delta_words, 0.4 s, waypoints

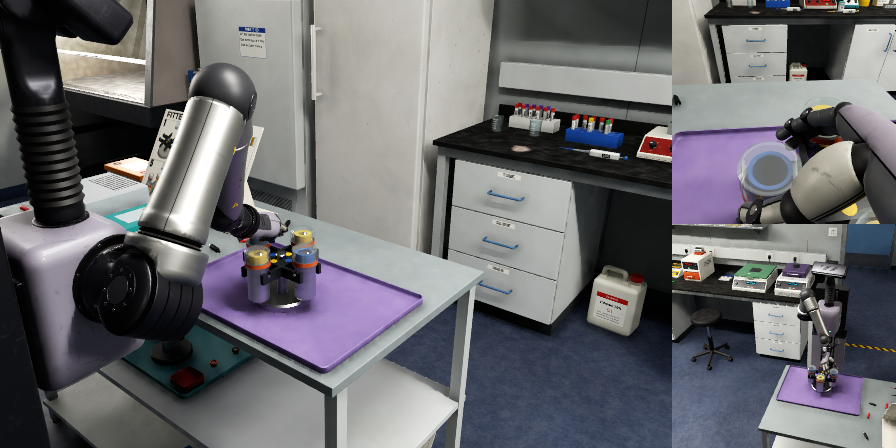R -163 488 1138, -29 69 67, 92 1 39, 60, tips 12 3 105, 20 76 105, 6 76 106, -8 35 51. Base. Camera 627, 0 38 93, 100 0 0

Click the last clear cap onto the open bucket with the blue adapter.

R right 2 up 31 near 5 open 5t500496500i500505500m500504500r500499503 B500500500
